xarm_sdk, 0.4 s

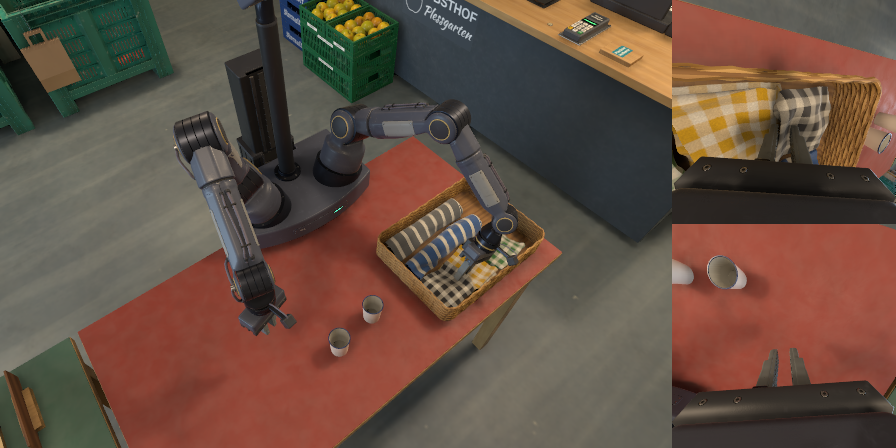R 443 -345 193, 1 0 -100, 34 -94 0, 16. L 578 224 43, 0 -49 -87, 0 -87 49, 16. Base. Camera 907 -464 1216, -48 34 -80, 59 81 -1
right.set_servo_cartesian([442.8, -344.8, 192.6, 179.7, -0.2, 19.8])
right.set_gripper_position(122)
left.set_servo_cartesian([578.5, 224.3, 42.8, 150.4, 0.1, -0.2])
left.set_gripper_position(127)
base.move(0.0, 0.0, 0.0)

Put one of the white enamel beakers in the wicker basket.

right.set_servo_cartesian([442.9, -344.9, 192.6, 179.8, -0.3, 19.8])
left.set_servo_cartesian([579.3, 229.6, 43.6, 151.5, 0.1, -0.2])
